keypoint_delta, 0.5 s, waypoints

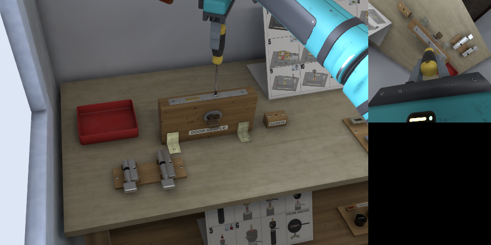R 87 500 829, 1 100 1, -31 1 -95, 31. Base. Camera 800, 1 68 73, 100 -2 0

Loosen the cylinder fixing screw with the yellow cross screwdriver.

R502502497462501483535500509 B500500500
